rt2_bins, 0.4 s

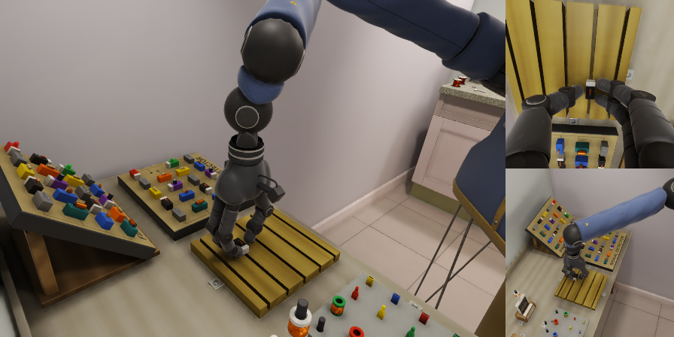R 703 151 828, 0 -1 -100, 69 73 -1, 21, tips 0 -22 176, 15 21 178, -15 21 178. Base. Camera 666 664 1261, 4 -88 -47, -99 -8 7

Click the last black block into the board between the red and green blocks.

0 128 128 128 128 128 128 234 128 131 128 128 125 128 128 124 128 128 128 128
